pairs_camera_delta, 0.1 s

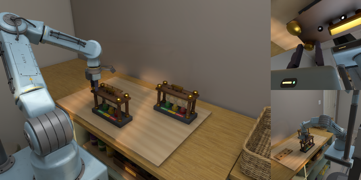R -197 -8 1011, 0 89 45, 57 37 -73, 36. Base. Camera 614, -1 -89 -45

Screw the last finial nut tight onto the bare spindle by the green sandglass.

position x=+5 y=-3 z=+6 rotation rx=-0.2 ry=-24.1 rz=-12.2 | base forward=+0 left=+0 turn_left=+0.0
